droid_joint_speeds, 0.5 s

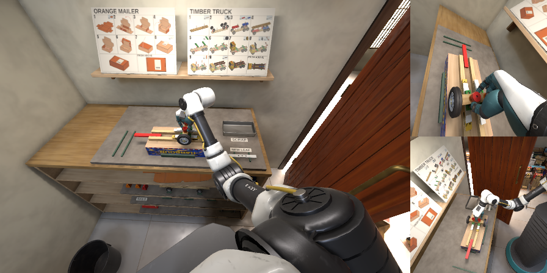R joints 34 11 96 24 -94 -15, 571 -255 189, 0 1 -100, 93 36 0, 15, tips 15 26 124, 15 67 125, 7 45 62, -10 42 56, -22 42 51. Torso joints 445. Base. Head -33 46. Camera 60 -48 689, 59 -37 -72, -54 -84 0

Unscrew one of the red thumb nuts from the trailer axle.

[0.07, -0.55, -0.36, -1.73, 0.01, 1.67, 0.84, 0.000, -0.002, 0.000, 0.000, 0.005, 0.000, -0.001, -0.003, 0.017, 0.001, -0.001, 0.011, 0.000, -0.002, 0.011, 0.000, 0.000, 0.000, 0.000, 0.00, 0.00]
